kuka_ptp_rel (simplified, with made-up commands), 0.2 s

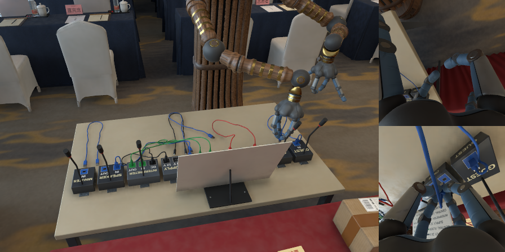R joints 3 66 -83 62 48 -90 58, 795 49 102, 20 -23 -95, 98 5 20, 6, tips 0 -13 177, 15 0 178, 1 12 177, -13 0 177. L joints 79 64 -97 121 64 -97 -18, 534 381 162, 0 0 -100, -50 87 0, 24, tips 0 22 162, 143 0 160, 0 -22 162, -144 0 160. Torso joints 385. Base. Camera 1772 -589 965, -79 15 -60, 19 98 0

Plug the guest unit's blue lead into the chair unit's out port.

R: PTP_REL {A1 -0.12, A2 0.01, A3 0.03, A4 -0.15, A5 0.00, A6 0.03, A7 -0.02}
R: GRIP(0.0)
R: SET_ring({ring_x -0.1, ring_y -0.9, ring_z 1.0})
L: GRIP(24.3)
